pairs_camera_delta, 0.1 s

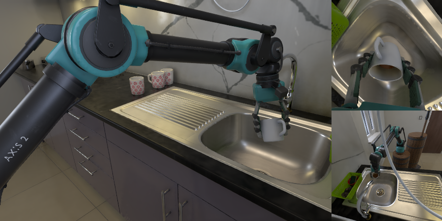R 346 66 709, 20 95 24, -96 14 24, 65. Camera 441, -5 -91 -41

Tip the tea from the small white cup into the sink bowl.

position x=+3 y=+2 z=+1 rotation rx=-8.4 ry=-2.8 rz=-2.9 grip=-10
